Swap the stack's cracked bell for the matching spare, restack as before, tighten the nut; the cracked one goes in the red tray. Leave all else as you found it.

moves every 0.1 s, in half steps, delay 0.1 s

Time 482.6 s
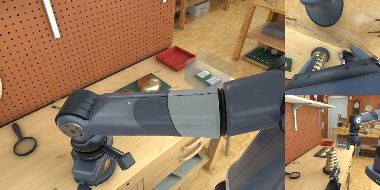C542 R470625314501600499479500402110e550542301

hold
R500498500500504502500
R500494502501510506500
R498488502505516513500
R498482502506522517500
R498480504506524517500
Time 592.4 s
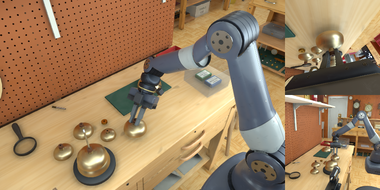C542 R486657387464577447582500443017e552558371

R488394483
R478400476
R471402467
R464412460
R455418451
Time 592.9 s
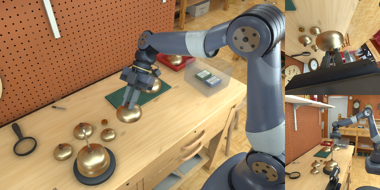C542 R481630382464577447583500444017e559551361

R446430442500500502500
R440444436
R435460431
R433472431
R438484433
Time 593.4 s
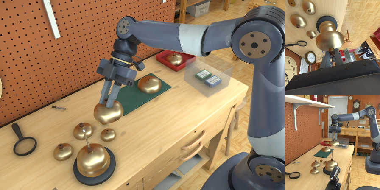C542 R465613365464577447583500444017e557550353

R444494440
R458510456
R471524469
R486534484
R496536496
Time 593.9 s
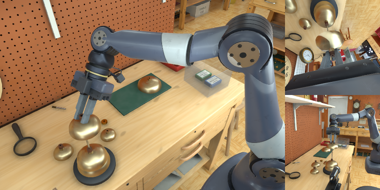C542 R451614351464577447583500444017e549552350

R502520498
hold
hold
hold
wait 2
R502502502
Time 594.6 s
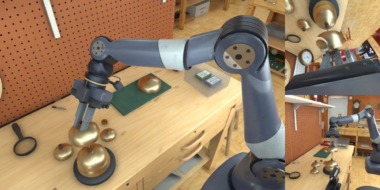C542 R450619350464577447583500444017e548553351

R502506502
R502508500
R502506500
R502508500
R502508500
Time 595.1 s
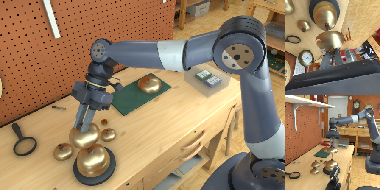C542 R450622350464577447583500444017e547553351

R502508500
R502508500
R502508500
R502508500
R502498500
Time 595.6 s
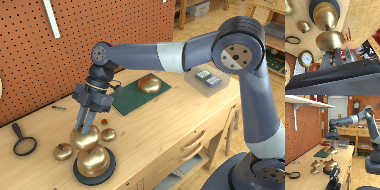C542 R450624350463576447583500444017e547553351

hold
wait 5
R504498500
R504500500
R506500501
R504500500
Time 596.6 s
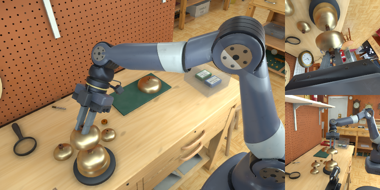C542 R450624350464577447583500444017e547553351

hold
R502502500
R500504500
R500506500
R502506500
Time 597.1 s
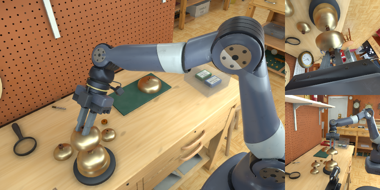C542 R450625350464577447583500444017e546554351

R502506500
R502506500
R502506500
R502506500
R502504500
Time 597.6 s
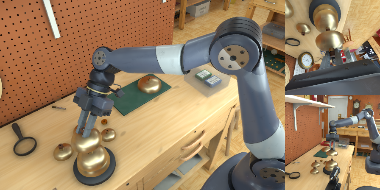C542 R450628350464577447583500444017e546554351

hold
hold
hold
R502488498
R500480498
hold
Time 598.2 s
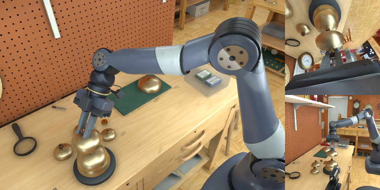C542 R450627350464577447583500444017e546554351

R502492500
R502496500
R502500500
R502506500
R502512500
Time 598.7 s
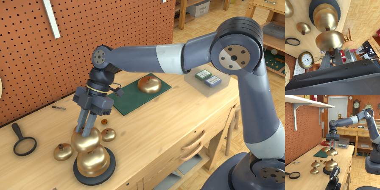C542 R450626350464577447583500444017e546554351

hold
hold
hold
R502516500
R502534500
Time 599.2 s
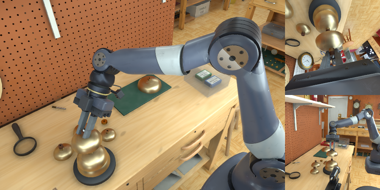C542 R450629350464577447583500444017e545554352

R502550500
R502554500
R502550500
R502536500
R502524500
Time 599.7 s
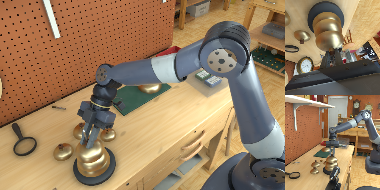C542 R450643350464577447582500443017e541557353

R502514500
R502506500
hold
hold
R502498500
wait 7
R502498500500500500517
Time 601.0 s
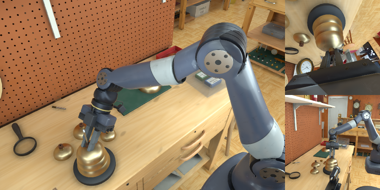C542 R450645350464577447583500443017e540558354

hold
hold
hold
R504496502
R509486511
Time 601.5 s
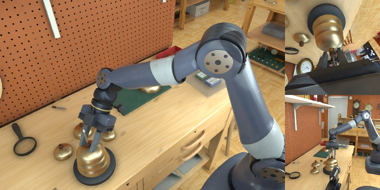C542 R450645350464577447583500444034e540558354

R514476522
R510476535
R503488547
R490506561
R478520574
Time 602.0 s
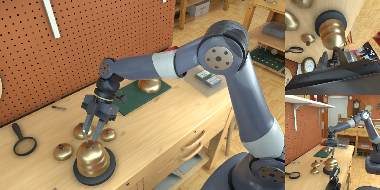C542 R451641359464577447582500443034e541558356

R470534581
R466540581
R466542581
R466542581
R468540573
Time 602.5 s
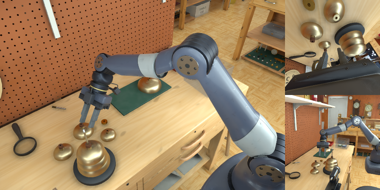C542 R442652381464577447583500444034e530571370

R471534563
R479526550
R486516535
R494506516
hold
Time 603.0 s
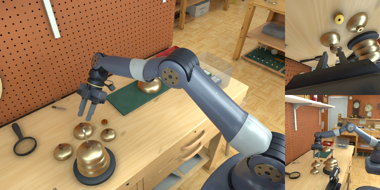C542 R435660395464577447583500444034e523588380

hold
hold
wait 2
R497508494
R491518485
R488524479
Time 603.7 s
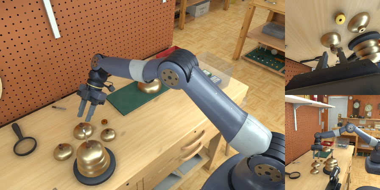C542 R434661394464577447583500444034e522589380

R488526479
R490522483
R493516487
R499508492
hold
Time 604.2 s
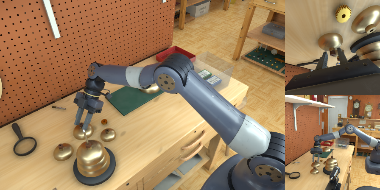C542 R431667390464577447583500444034e520591379

R502498500
R502498500500500500466
hold
hold
hold
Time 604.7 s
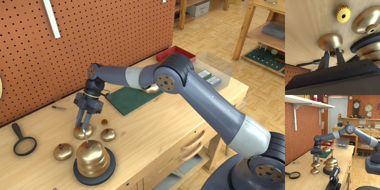C542 R431668390464577447583500444020e519591378

hold
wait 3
R502474498
R502446498
R504418496
R507398495
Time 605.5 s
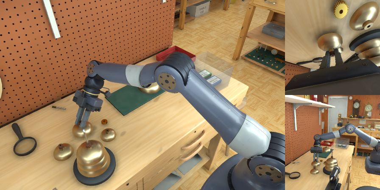C542 R431662389464577447583500444017e520589378

R509388487
R512390479
R517394470
R522394462
R527406449
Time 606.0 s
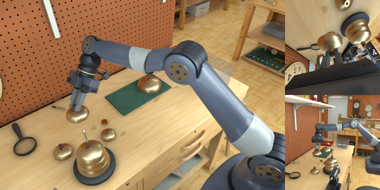C542 R433634385464577447583500444017e527577372

R533416437
R538430423
R543448416
R543468412
R543484416
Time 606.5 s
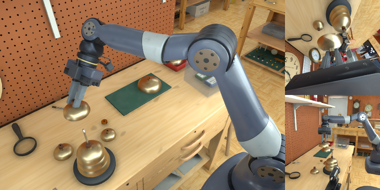C542 R442614367464577447583500443017e539560359

R535502435
R525518454
R515530475
R507534491
R504520498
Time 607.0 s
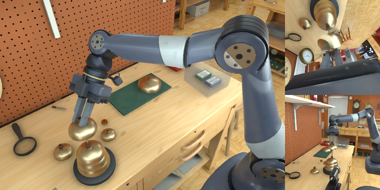C542 R450616351464577447583500444017e548553351

R504506500
hold
hold
hold
R502500500
R502506500
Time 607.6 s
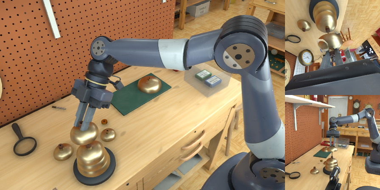C542 R450620350464577447583500444017e548553351

R502508500
R502508500
R502508500
R502508500
R502508500
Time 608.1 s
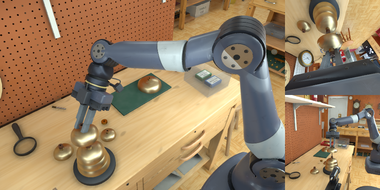C542 R450622350464577447583500444017e547553351

R502508500
R502506500
R502508500
R502498500
hold
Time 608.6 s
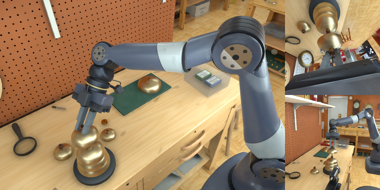C542 R450624350464576447583500444017e547553351

hold
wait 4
R504500500
hold
R506502501
hold
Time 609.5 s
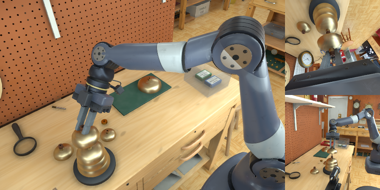C542 R450624350464577447583500444017e547553351

R502498502
R502502500
R502504500
R502506500
R502506500
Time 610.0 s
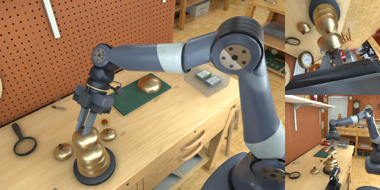C542 R450625350464577447583500444017e546554351

R502506500
R502506500
R502506500
R502506500
R502504500
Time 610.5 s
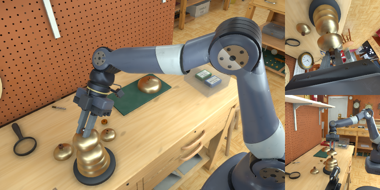C542 R450628350464577447583500444017e545554352

hold
hold
R502516500
R502536500
R502542500
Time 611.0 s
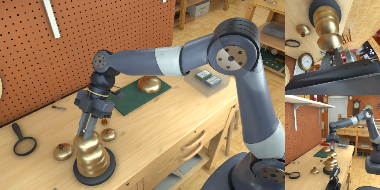C542 R450631350464577447583500444017e545555352

R502536500
R502524500
R502516500
R502508500
R502500500500500502500
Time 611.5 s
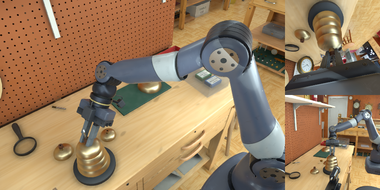C542 R450639350464577447583500444017e542556353

hold
hold
R502502500500500500517
hold
hold
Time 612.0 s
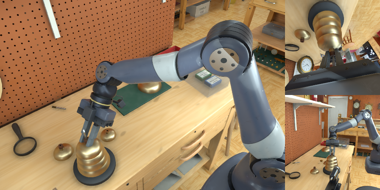C542 R450640350464577447583500444023e542556353

hold
hold
hold
R506490505
R513476515
R511468527
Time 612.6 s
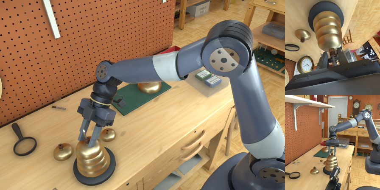C542 R451638351464577447583500444034e542556353

R500470538
R481480548
R460494560
R443506565
R433512566
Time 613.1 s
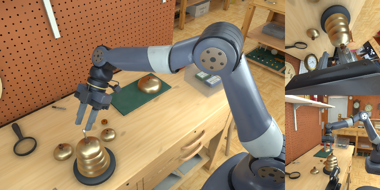C542 R445634364464577447583500444034e540559358

R433518562
R438526558
R453528545
R473530527
R485534507
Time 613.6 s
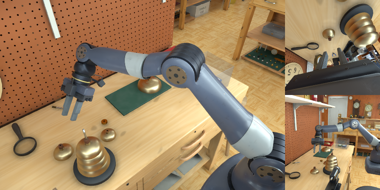C542 R428640379464577447583500444034e524578370

R487546491
R482558476
R477564466
R478558464
R483542470
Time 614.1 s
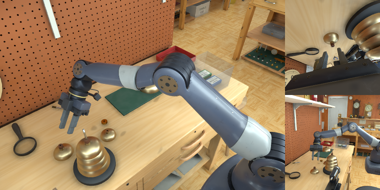C542 R423656374464576447583500444034e518585370

R492522483
hold
hold
R502498500
R502498500
hold
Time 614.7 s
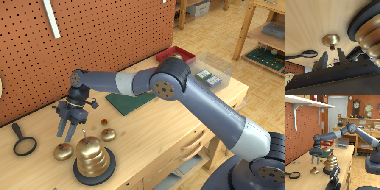C542 R421660371463576447583500444034e516588368

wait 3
R499508492
R491518485
R490526481
R490526481
R490520483
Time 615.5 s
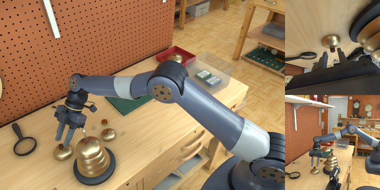C542 R419664368464577447583500444034e514590367

R493516485
R497508492
hold
hold
R504498500500500500466
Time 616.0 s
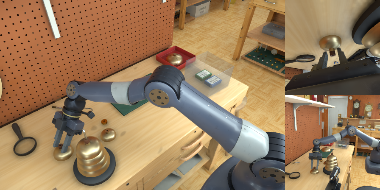C542 R417668365464576447583500444034e512593366

hold
hold
hold
hold
hold
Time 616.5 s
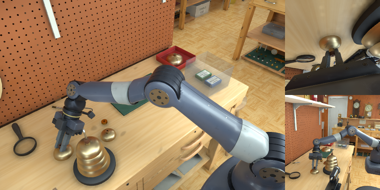C542 R417668365464577447583500444017e512593366

hold
hold
R502476500
R504450500
R506422499
R508408497
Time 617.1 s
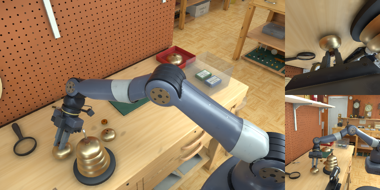C542 R417663365464577447583500444017e513591366

R513400495
R517396494
R523398490
R529400487
R540402482
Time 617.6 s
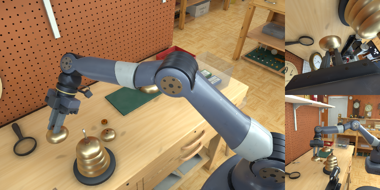C542 R420637364464577447583500444017e520579363

R553412477500500500500
R565424470
R576438466
R580460466
R578480468
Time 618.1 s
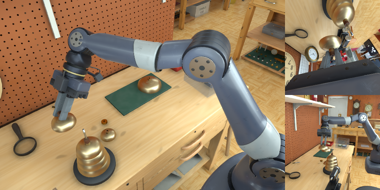C542 R435615357463577447582500443017e535562356

R563502472
R542518482
R525528491
R513530495
R506518499
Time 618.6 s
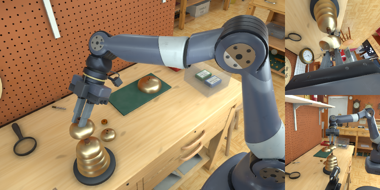C542 R450617351463577447582500443017e548553351

R504506500
hold
hold
hold
R502500500
R502506500
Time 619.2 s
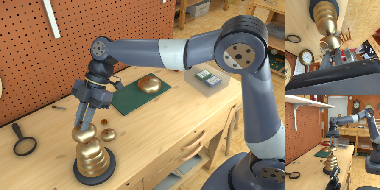C542 R450620350464577447582500443017e548553351

R502508500
R502508500
R502508500
R502508500
R502508500
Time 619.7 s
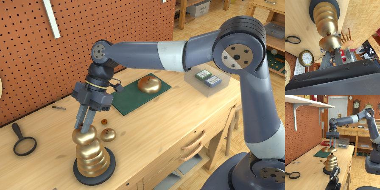C542 R450622350464577447582500443017e547553351

R502508500
R502508500
R502510500
R502498500
hold
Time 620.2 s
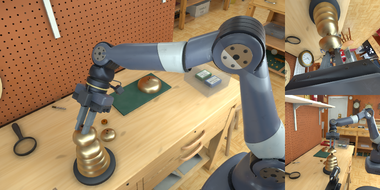C542 R450624350463576447582500443017e547553351

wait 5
R502500498
hold
R504502498
hold
R502504500
R502508500
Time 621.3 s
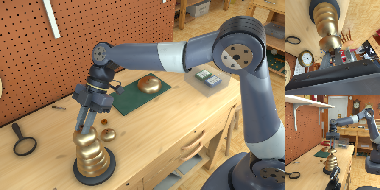C542 R450624350463577447582500443017e547553351

R502512500
R502498500
hold
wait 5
R502498502
R504500504
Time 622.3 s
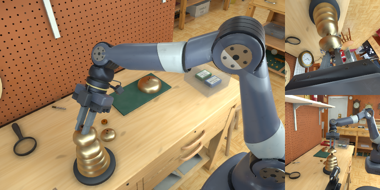C542 R450624350464577447582500443017e547553351

hold
R504500504
R502502502
R502504500
R502504500
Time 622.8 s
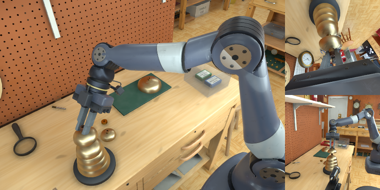C542 R450625350464577447582500443017e546554351

R502506500
R502506500
R502506500
R502506500
R502506500
